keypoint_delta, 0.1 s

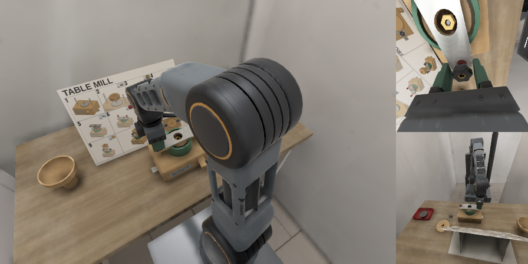R -137 502 389, 0 100 0, 41 0 -91, 44. Base. Camera 662, 0 76 65, 100 0 0

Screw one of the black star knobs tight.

R500500500498500504502500496 B500500500
